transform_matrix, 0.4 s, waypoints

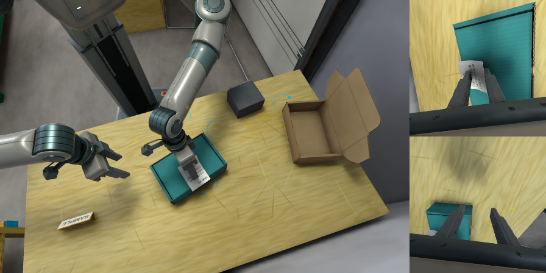R 517 -312 158, 5 17 -98, -97 26 0, 60. L 683 -158 91, 30 -7 -95, -93 22 -30, 30. Base. Camera 883 -245 836, -32 26 -91, 72 70 -5
right matrix: -0.255 -0.966 0.046 0.517 -0.951 0.259 0.168 -0.312 -0.174 -0.001 -0.985 0.158; gripper: 0.060
left matrix: -0.229 -0.927 0.297 0.683 -0.974 0.218 -0.068 -0.158 -0.002 -0.305 -0.952 0.091; gripper: 0.030
base: 0.000 0.000 0.000

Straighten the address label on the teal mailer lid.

right matrix: -0.254 -0.966 0.047 0.517 -0.951 0.258 0.167 -0.311 -0.174 -0.002 -0.985 0.158
left matrix: -0.228 -0.925 0.303 0.719 -0.974 0.218 -0.070 -0.164 -0.001 -0.311 -0.950 0.098
